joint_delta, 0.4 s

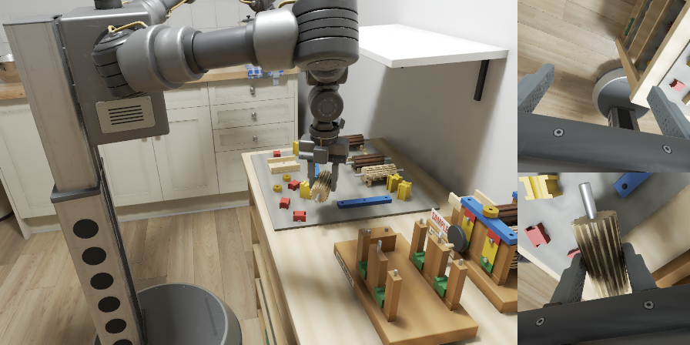R joints 104 41 -122 115 -65 0 -72, 469 -297 103, 0 0 -100, 79 -61 0, 43. L joints 118 34 -125 97 -69 21 149, 552 312 219, 0 0 -100, 0 -100 0, 110. Torso joints 743. Base. Camera 85 -1048 575, 25 85 -46, 95 -31 -5

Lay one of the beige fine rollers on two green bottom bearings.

R605644475499433566539490 L502501500499499502499500 T498 B500500500
